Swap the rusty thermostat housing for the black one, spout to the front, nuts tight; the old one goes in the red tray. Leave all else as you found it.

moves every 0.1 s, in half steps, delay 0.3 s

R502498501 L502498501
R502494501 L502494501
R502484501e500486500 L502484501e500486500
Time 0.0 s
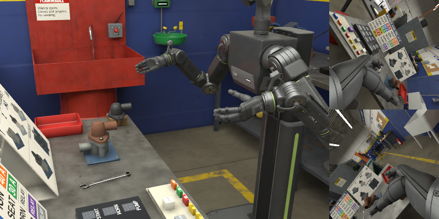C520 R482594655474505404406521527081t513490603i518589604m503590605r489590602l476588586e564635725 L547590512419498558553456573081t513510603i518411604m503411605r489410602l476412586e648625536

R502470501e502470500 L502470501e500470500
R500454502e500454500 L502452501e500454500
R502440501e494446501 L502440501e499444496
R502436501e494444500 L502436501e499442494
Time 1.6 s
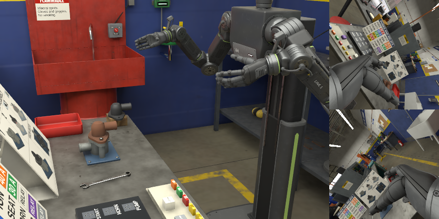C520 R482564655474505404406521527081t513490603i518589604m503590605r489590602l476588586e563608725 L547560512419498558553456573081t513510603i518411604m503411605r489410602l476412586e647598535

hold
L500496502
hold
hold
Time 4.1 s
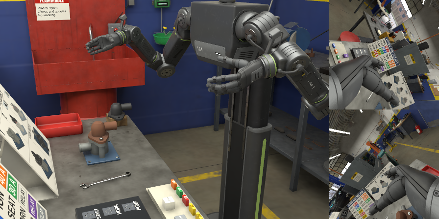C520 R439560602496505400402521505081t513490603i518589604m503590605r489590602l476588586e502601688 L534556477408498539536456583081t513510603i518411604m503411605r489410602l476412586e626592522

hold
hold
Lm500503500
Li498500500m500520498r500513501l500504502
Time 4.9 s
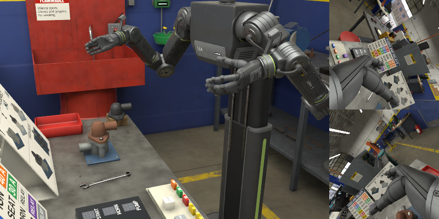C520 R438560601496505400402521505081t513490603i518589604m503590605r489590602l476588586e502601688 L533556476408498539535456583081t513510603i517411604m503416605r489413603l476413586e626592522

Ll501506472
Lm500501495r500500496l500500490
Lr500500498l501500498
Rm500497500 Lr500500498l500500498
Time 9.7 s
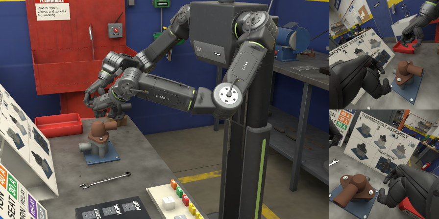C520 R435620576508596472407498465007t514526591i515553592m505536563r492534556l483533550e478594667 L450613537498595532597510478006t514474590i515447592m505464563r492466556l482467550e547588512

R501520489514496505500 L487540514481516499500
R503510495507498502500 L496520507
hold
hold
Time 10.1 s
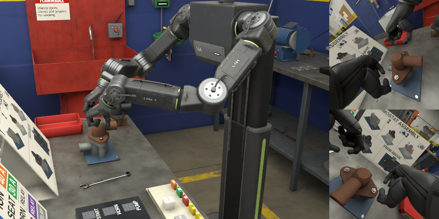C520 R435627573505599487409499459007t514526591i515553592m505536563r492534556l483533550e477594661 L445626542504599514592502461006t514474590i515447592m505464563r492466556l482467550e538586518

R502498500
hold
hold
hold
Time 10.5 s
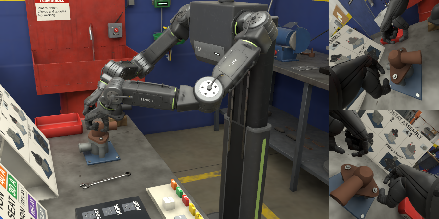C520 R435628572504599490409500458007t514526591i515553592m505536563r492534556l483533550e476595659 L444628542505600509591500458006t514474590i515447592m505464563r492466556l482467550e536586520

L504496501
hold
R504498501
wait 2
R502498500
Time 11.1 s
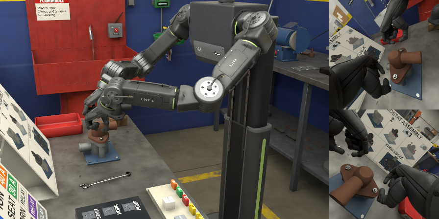C520 R435628572504599490409500458007t514526591i515553592m505536563r492534556l483533550e476595659 L444628542504600509591500458006t514474590i515447592m505464563r492466556l482467550e536586519

hold
R502502500500504500500t500497500i500503500 L505502503500498502500t500503500i499497500
R504514499500514500500e501504489 L506514509500494502500
R506526499502522500500t500498500 L507526513502490500500
R505534497502528500500 L506532515502486500500
R505536497502532500500 L506534517502484500500
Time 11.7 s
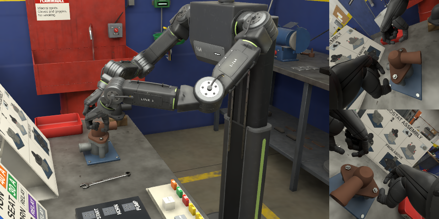C520 R435628572504599490409500458007t514525591i515553592m505536563r492534556l483533550e477595659 L444628542504600509591500458007t514474590i515447592m505464563r492466556l482467550e536586519

R505536497500532502500 L506534517500484502500
R506534499500528502500 L508532515500486500500
R506528499500518502500 L505528511
R504522499 L503522505
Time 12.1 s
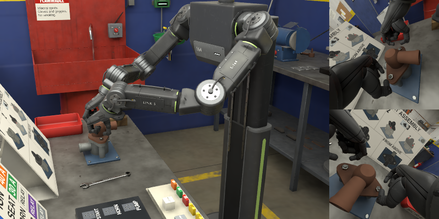C520 R435633572503599490404501472011t514523591i515556592m505536563r492534556l483533550e478597656 L445633545504599510594500465010t514477590i514444592m505464563r492466556l482467550e538589521

hold
hold
hold
Rt500504500i500495500 Lt500496500i500504500
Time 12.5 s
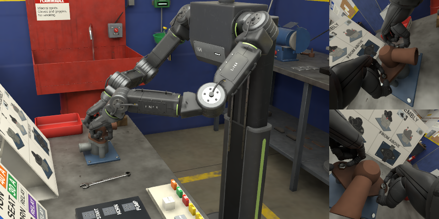C520 R436638571502599490401500484011t514523591i515556592m505536563r492534556l483533550e481600653 L445638547503599511596500470010t514477590i514444592m505464563r492466556l482467550e539592523

Rt500505500
Ri500495500 Li501505500
R502502501i500500501 Lt501498500i500499500
Rt500499499i500498499
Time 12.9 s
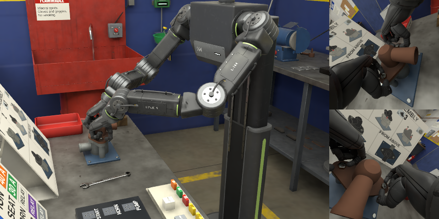C520 R436639571501599490401500484009t514524590i515555591m505536563r492534556l483533550e481600652 L445639547503599511596500470010t514476590i515445591m505464563r492466556l482467550e539592523

Rt501508496i502490495m500500498r500500498l500501499 Lt500498500
Rt502516491i504482489m500500497l500500498
Rt503519489i505481487r500500497 Lt500498501
Rm500500497l500500498 Lt500498501
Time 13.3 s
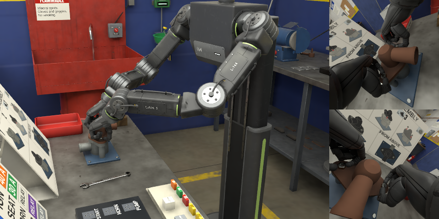C520 R436639571501599490401500484005t514527590i515552591m505536563r492534556l483533550e481600652 L445639547503599511596500470005t515472590i515446591m505464563r492466556l482467550e539592523

Rt503520488i504480487r500500498l501500498 Lt500498501
Rm500500497r500500498 Lt500498500
Rr500500498l501500498 Lt500500499i500502499
Lt501492495i502511495m500500498r500500498l500500498
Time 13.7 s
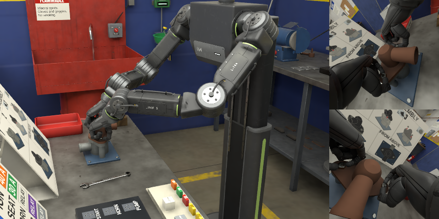C520 R436639571501599490401500484003t514528590i515551591m505536559r492534553l482533548e481600652 L445639547503599511596500470003t515470590i515446591m505464563r492466556l482467550e539592523

Ri504480486m500500497r500500498l500500498 Lt502484490i503518490m500500497
R502500501500494500500 L502498501500494502500t503481487i504519488r500500497l501500498
R502498501500482500500 L502496501500480502500t503480487m500500497l501500498
R502496501500468500500t505520487m500501498r500501498l500501499 L502496501500468500500i503519488r500500498
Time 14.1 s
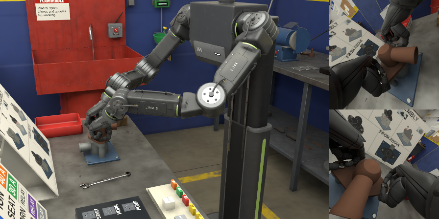C520 R436639571501599490401500484002t513529590i516550591m505536556r492533551l483533545e481600652 L445639547503599511596500470002t515469589i515447590m505464562r492466555l482467549e539592523

R502496501500458500500 L502496501500460500500m500500497r500500498l500500498
R502496501500456500500 L502496500500456500500t505480486r500500498l500500498
R502496500500454500500 L504498499500456500500
R502496500500454500500 L504498499500454500500m500500497r500500498l500499498
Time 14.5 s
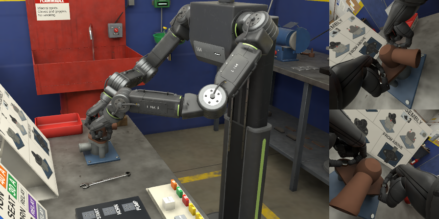C520 R436639571503600490404500473002t514529590i515550591m505537553r492534549l482533544e481599654 L445639547502599511598500482001t513469590i515448591m505464558r492467552l483467547e540593523

R502496500500454500500 L504498499500456500500
R502496500498460500500t504518488i504482488r499501499l500501499 L504498499500460500500
R502496501498474500500t504520486i505480486 L504498499499474502500m500499498r500499498l500499498
hold
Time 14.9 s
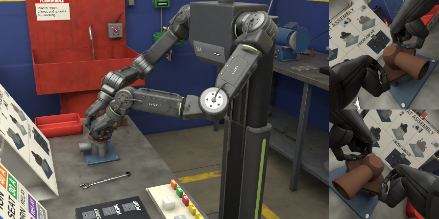C520 R436639571505600492414500449003t514529590i515550591m505537553r492534548l482534544e478596659 L445638547499599511600500508001t515469590i515448591m505464555r492467550l482467545e542596526

Rr500501499
L504498499500500500500
Lr500499499
Rt503518489i504483488 Lt503482488i504517489
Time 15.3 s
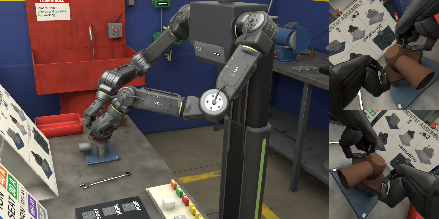C520 R436639571506599492422500437003t514529590i515550592m505537553r491535547l482535543e476594661 L445638547497599511597501522002t515469590i515448591m505463553r492466548l482465543e543598529

R504496499500494498500t501508496i501492496 L502498500502510500500t501492496i502508497
R504496499497488495500t500499500i500500501 L502498500504520501500t500501500i500500501r500501501
R502498500494484493500i500501500 L502498500506530500500i500499500
R500498500492484492500t500498500i500502500 L502498500509534502500t500502500i499498500
R488498503492488494500t500497500i500502499 L510500489508536500500
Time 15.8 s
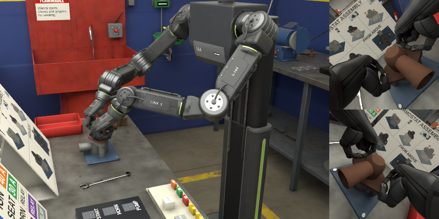C520 R436639571507599492423500436003t514529590i515550592m505537553r492536547l482535543e476594662 L445638547498599511598500520002t515470590i515448591m505463553r492465547l482465543e543598529

R477498506 L515500478508536500500
R485498516e490486511 L500498477506526500500
R508498525 L481498488i500501499
R533498510m500499503r500500502l500499501 L475498517502506501500
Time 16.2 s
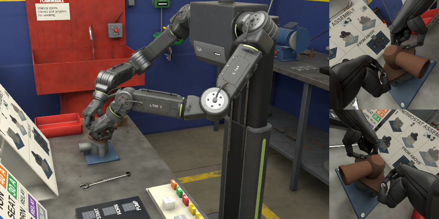C520 R435639571512599489429501430007t514525591i515552592m505537553r492536547l482535543e475592663 L445638546500599515600500500005t515471590i514445592m505463553r492466548l482465543e543596526

R546498484t501501500m500500505r500499503l500498504 L486498545t500502500m500500502r500500501l500500501
R528498464m500500506r500498506l500499503 L512498547i500501500m500501504r500500503l500501503
R508502457i501496499m500500505 L535500532
R475500482i501496499l500500501 L533502494t504497499
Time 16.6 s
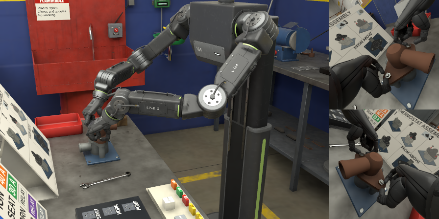C520 R435638574512599488429500430009t514525591i514555592m505537554r492535548l482534543e474591666 L443638545501598518600500491007t513474591i515446591m505463553r492466548l482465543e540593524

R458498515m500500502r500500502l500500501 L519500460t501499500m500500503r500500502l500500501
R474498535i500499500m500500502r500500502l500500501 L491498457m500500504l500500501
R501498543500500502500t497503499l501500501 L471500466t499500500i500502500r500500502l500500501
R531500515l501500501 L471500499l500500501
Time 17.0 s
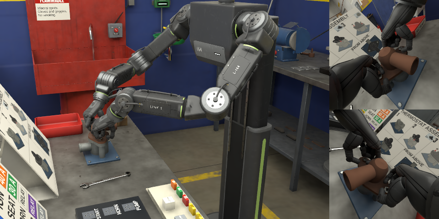C520 R436639569513598488429501429007t516525591i515553592m505537560r492534553l482533546e474592661 L447638549501598518600501491006t515474590i515446591m505464557r492466551l482466546e543596525

R548498484m500500501r500500501l500500501 L486498536m500500501r500500502l501501503e478494518
R530498464l500500501 L515498544t500499500l501501502
R505500455l500500501 L537500532
R472500480i500497498l500500501 L537500493t503497499
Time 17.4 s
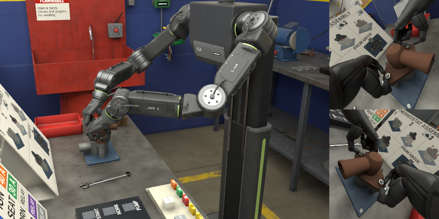C520 R435638574512599488429500430007t514526590i514554592m505537561r492534555l482533547e474591666 L443638545501598518600500491008t514476591i515447592m505464560r492466553l481466547e540593524

R457498511i500500499l500500501 L521500462t501499500m500500501l500500501
R476498537 L489500455r500500501
R501498547t498503499 L463500466
R530502519l501500501 L458500490
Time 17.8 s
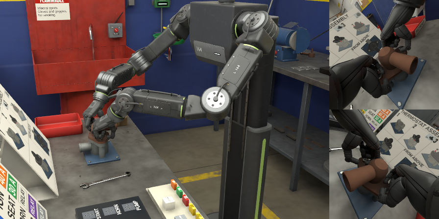C520 R436639568513598488429501429007t515525591i515553591m505536562r492534555l482533549e474592661 L447638549501598518600501491006t515474590i515447592m505464561r492466554l482467549e543595524

R547502480 L478500518
R531500457 L513500536t499498499
R506500451i501496499 L538502530t500495498
R469498483 L538500497
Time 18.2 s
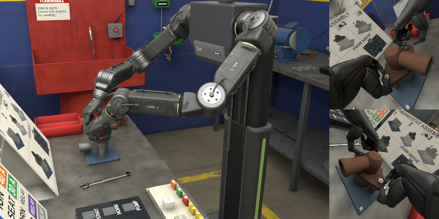C520 R435638574512599488429500429007t514526591i515554591m505537562r492534555l482533549e474591665 L443638546502598518600500491010t516477592i515447592m505464562r492466555l482467550e540593524

R456498515 L524498463
R477496539 L492498459
R503498547 L466500469t500501501
R532500519t498505498 L463502499
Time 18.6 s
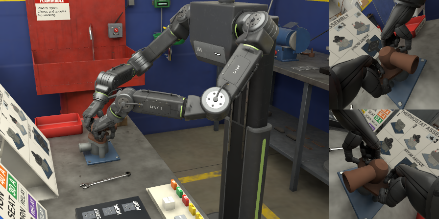C520 R436639568513598488429501429008t516525591i515553591m505537562r492534555l482533550e474592660 L447638548501598518600501491006t515473590i515446592m505464562r492466555l482467550e543595524

R548500486t500501499e507506504 L480500536i500503498
R530498464 L515498544i500501500
R504500451i501495499 L539502532t503496499
R470498479i501495499 L538502497t505496499i499500501
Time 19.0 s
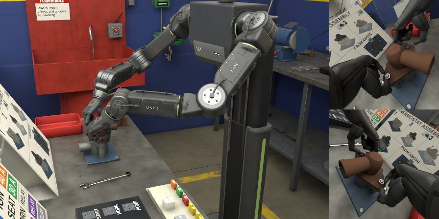C520 R435638574512599488429500430007t514526590i514555592m505537562r492534555l482533550e475591666 L443638545502598518600500491009t514477591i515447592m505464562r492466555l482467550e540593524

R455498511i500499500 L523500461
R474498537 L491498457
R502498549t497503500 L465500468t500501500i500502499
R532500521t496504499 L463502501i501506497
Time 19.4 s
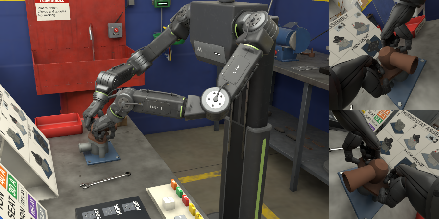C520 R436638568513599488429501429007t516525590i515552592m505537562r492534555l482533550e474592661 L447638549501598518600501491006t515473590i515447592m505464562r492466555l482467550e543595524

R550500485t499501500 L481500538
R530498464 L516498546
R503500454 L541500533t503496499
R470498481i500496499 L541500498i500500501
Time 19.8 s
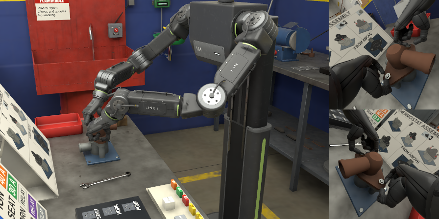C520 R436638574512599488429500429007t514526591i515554592m505537562r492534555l482533550e474591666 L442638545502598518600500491009t513477591i515447591m505464562r492466555l482467550e540593524

R455498511i500499500 L523500461
R474498537 L489500457m500500501
R501498547 L463500466t500501500
R519500534t498504498 L461502477
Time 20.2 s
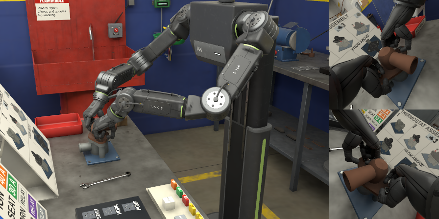C520 R436639569513599488429501429008t515524591i515553592m505537562r492534555l482533550e474592661 L447638549501598518600501491006t515474590i515447592m505464562r492466555l482467550e543595524

L477500491i499502499
Lt500499500
hold
hold
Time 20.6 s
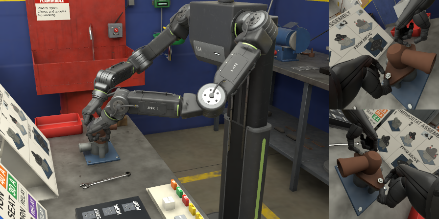C520 R435638575512599488429500429006t514526590i515553592m505537562r492534555l482533550e474591666 L442638544501598518600500491007t515475590i515448592m505464562r492466555l482467550e540593524

Ri500499499
R509500494 L502498510
R525500477 L504498534
R530500462 L514498548t501498500e502508508
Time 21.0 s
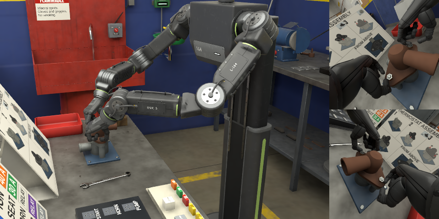C520 R436638576512599488429500429006t514526590i515553592m505537562r492534555l482533550e475591667 L442638544501598518600500491007t514475590i515447592m505464562r492466555l482467550e539592525

R514498449 L535498541
R490498459i501494498 L546498519
R462498497 L535500483t509497500
R462498528i500499500 L506500459t503500500
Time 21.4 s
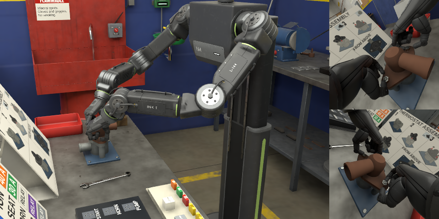C520 R438639571513599488429501429008t514527590i514557592m505537562r492534555l482533550e475592666 L443638547501598517600500491007t506475590i515447592m505464562r492466555l482467550e539593525

R487500547 L474502463t500501500
R516500537i500500501 L459502477
R544500501e509504520 L470500514
R544498470e503508489 L498498540i500501500
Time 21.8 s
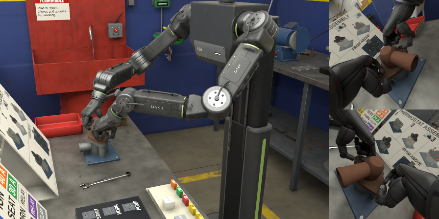C520 R434638572512599488429500429009t516523591i515553591m505537562r492534555l482533550e474592661 L447638548501598518599501490007t516473590i515444593m505464562r492466555l482467550e543595523

R517498454 L529498540
R487500464i501494498 L542500518t504497500
R458498498 L532500478
R461496526i500500499 L508500457t501499500i500499500
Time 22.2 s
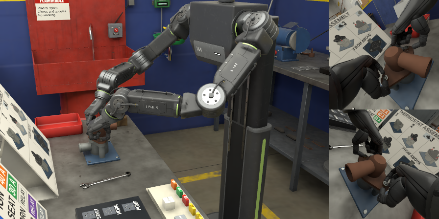C520 R438638571512599488429500429007t514526590i514556593m505537562r492534555l482533550e475592665 L443638547501598518600500491008t511476591i515447592m505464562r492466555l482467550e539593524

R488498544t499501500 L476500463
R517498537t498505499 L460500479i500503499
R544500501 L469500518
R543498473t500501500 L498498542t500501500
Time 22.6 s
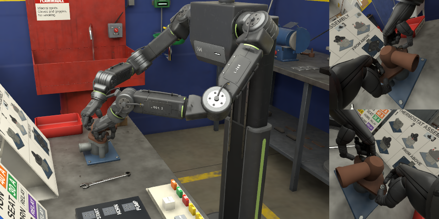C520 R433638572512599488429500429009t516523591i515553591m505537562r492534555l482533550e474591662 L447638547501598518600501490008t515473591i515443593m505464562r492466555l482467550e543595523

R516498457 L531498540t501498500
R487500464i501494499 L544500518
R460498498t500499500i500498500 L532500478t503498500
R463498526 L506500457t501499500
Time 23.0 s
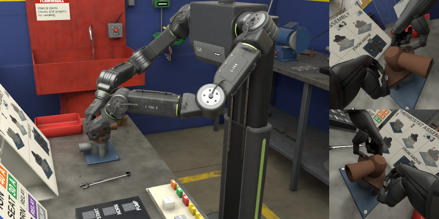C520 R438638571512599488429500429007t515527591i514556592m505537562r492534555l482533550e475592665 L443638547501598518600500491008t510476591i515447592m505464562r492466555l482467550e539593525

R488498544t499501499 L474500463
R517498537t497505498 L460500481
R544500503 L472500519
R543498473t500501500 L498498542t499500500i499501499
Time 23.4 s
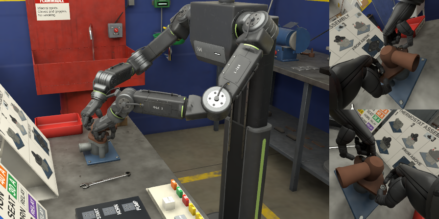C520 R433638572512599488429500429010t516523592i515553592m505537562r492534555l482533550e474591661 L447638547501598518600501490008t515474591i516443593m505464562r492466555l482467550e543595523

R516498457 L531498540
R487498464i501494498 L544498518t505498500i499500500e533514483
R460498498 L532500480t505498499
R463498526i500499500 L506500457t501499500i500500501
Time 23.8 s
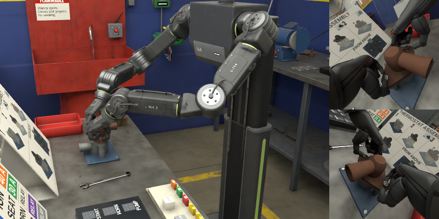C520 R438638571512599488429500429007t515527590i514556593m505537562r492534555l482533550e475592665 L443638547501598518600500491008t510476591i515448591m505464562r492466555l482467550e539593525

R488498544 L474500463i500501500
R517498537t497505498 L462500479t499500500
R544500501t499502499 L472500519i500504498
R543498473 L499496544
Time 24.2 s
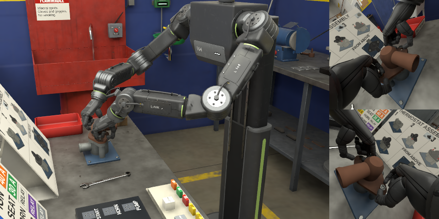C520 R433638572512599488429500429009t516523592i515553592m505537562r492534555l482533550e474592661 L446638547501598518600501490008t515474590i515443593m505464562r492466555l482467550e543594522

R518498456e494504460 L531496542
R489498464i501495498 L544498518t506497500
R460496498 L533500477
R461498526 L507500455t501499500i500500501
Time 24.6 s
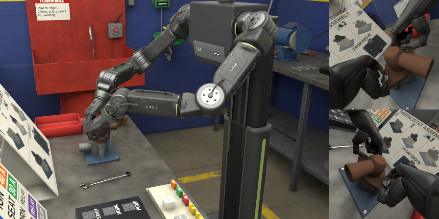C520 R438638571512599488429500429007t515527590i514556593m505537562r492534555l482533550e475592665 L443638547501598518600500491009t509477591i515447591m505464562r492466555l482467550e539592524

R488498544t499501500 L474500463i500501500
R517498535t497504498 L460500479
R544500501t499502499 L472500519
R543498473 L498496542
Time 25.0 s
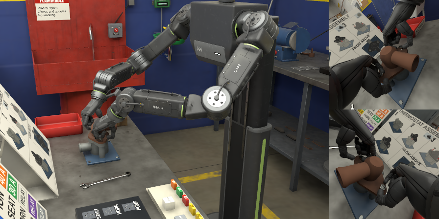C520 R433638572512599488429500429009t516523592i515553591m505537562r492534555l482533550e474591662 L447638547501598518600501490008t515474591i515443593m505464562r492466555l482467550e543594522

R518498456i500499500 L531496542
R489500464i501495499 L544498518
R460498498t500499500 L534500479t504497499
R461498526i500499500 L508500457t501499500
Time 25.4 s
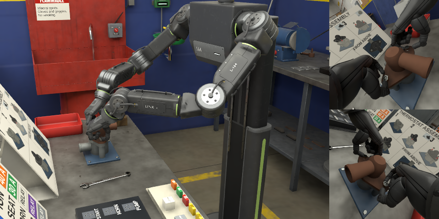C520 R438638571512599488429500429007t514527590i514556592m505537562r492534555l482533550e475592665 L443638547501598518600500491008t510476591i515447592m505464562r492466555l482467550e539592524

R488498544 L474500463
R509498543t497504499 L460500471
R521500526 L467500485i500505498
Rt500501500 Lt500501500i500501500
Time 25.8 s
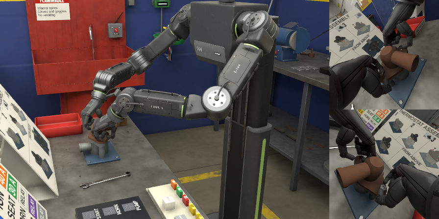C520 R434638572512599488429500429009t516523592i515553592m505537562r492534555l482533550e474591661 L447638547501598518599501490008t515473591i515443593m505464562r492466555l482467550e543595522

hold
hold
hold
R520498481 L504498526t500499499
